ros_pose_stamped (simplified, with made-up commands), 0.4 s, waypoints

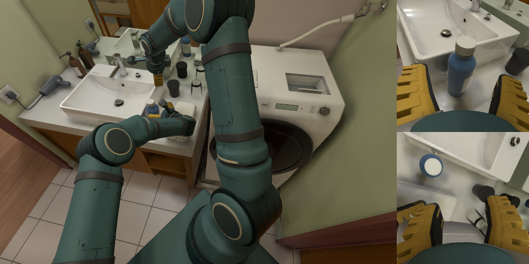R 645 -361 911, 38 -8 -92, 85 -38 38, 54. L 581 -307 777, 94 0 -34, 0 -100 0, 73. Camera 61 -50 1403, 41 -40 -82, -69 -72 0
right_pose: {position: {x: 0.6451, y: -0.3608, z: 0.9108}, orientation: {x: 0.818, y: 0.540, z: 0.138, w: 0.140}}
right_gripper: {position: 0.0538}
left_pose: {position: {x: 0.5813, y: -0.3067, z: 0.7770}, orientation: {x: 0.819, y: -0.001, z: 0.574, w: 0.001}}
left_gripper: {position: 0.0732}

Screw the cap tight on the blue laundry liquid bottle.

right_pose: {position: {x: 0.6455, y: -0.3630, z: 0.9152}, orientation: {x: 0.812, y: 0.546, z: 0.146, w: 0.146}}
right_gripper: {position: 0.0525}
left_pose: {position: {x: 0.5812, y: -0.3068, z: 0.7760}, orientation: {x: 0.819, y: -0.001, z: 0.573, w: 0.001}}
left_gripper: {position: 0.0724}
